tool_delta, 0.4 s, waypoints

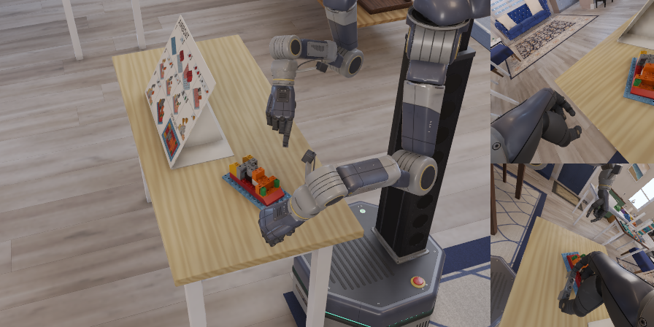R 93 999 1272, 0 100 0, -12 0 -99, 38, tips 15 10 124, 15 83 125, 6 44 64, -10 41 57, -22 41 52. L 59 999 905, 14 96 26, 99 -14 -1, 11, tips 15 -28 124, 15 -65 125, 7 -43 74, -10 -40 66, -22 -39 60. Base. Camera 1111, -1 66 75, 100 2 0

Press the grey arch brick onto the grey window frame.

R442546501500500555485t501518498i502481498m500501499r499501499l500500500 L500500500500500500499t500500500i500500500m500500500r500500500l500500500 B500500500
